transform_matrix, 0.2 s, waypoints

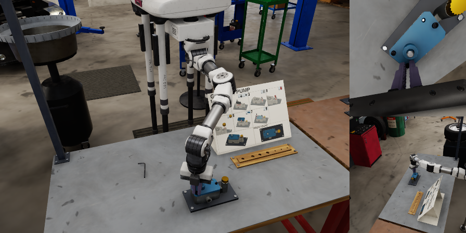R 847 -300 80, 0 2 -100, 63 78 1, 9. Base. Camera 1452 -618 872, -78 31 -55, 39 92 -3
matrix: -0.778 0.628 -0.004 0.847 0.628 0.778 0.019 -0.300 0.015 0.012 -1.000 0.080; gripper: 0.009
base: 0.000 0.000 0.000

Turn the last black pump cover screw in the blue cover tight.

matrix: -0.328 0.945 -0.007 0.847 0.945 0.328 0.008 -0.301 0.010 -0.004 -1.000 0.082; gripper: 0.000
